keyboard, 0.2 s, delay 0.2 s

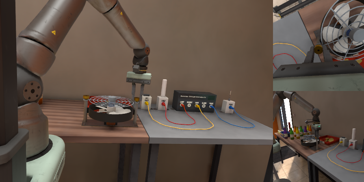R 21 197 881, 0 100 0, -99 0 11, 25. Base. Camera 1130, 2 18 98, 100 -9 0

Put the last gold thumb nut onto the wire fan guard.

> d1 f1 q7 z10
